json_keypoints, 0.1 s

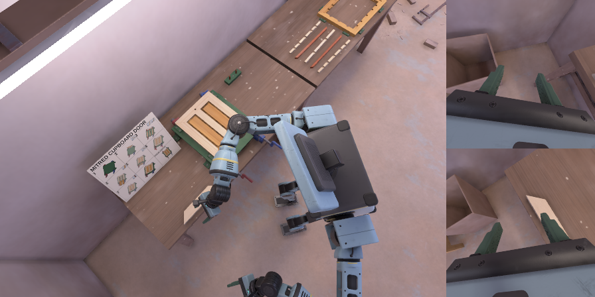R 627 33 982, 51 19 -84, 33 -94 -2, 74. L 541 395 1004, 73 10 -67, 14 -99 0, 62. Base. Camera 517 265 2360, -4 -37 -93, -98 18 -3
{"right": {"points": [565.9, 9.7, 1082.6, 611.7, 77.4, 982.9, 643.1, -11.4, 981.5]}, "left": {"points": [453.1, 383.3, 1084.7, 547.0, 355.0, 1004.4, 535.4, 436.0, 1004.1]}, "base": [0.0, 0.0, 0.000]}

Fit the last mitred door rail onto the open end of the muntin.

{"right": {"points": [578.0, -36.4, 1065.4, 623.5, 44.5, 976.0, 669.3, -37.8, 974.4]}, "left": {"points": [453.4, 382.6, 1085.0, 547.3, 354.5, 1004.6, 535.7, 435.4, 1004.3]}, "base": [0.1, 0.0, 0.000]}
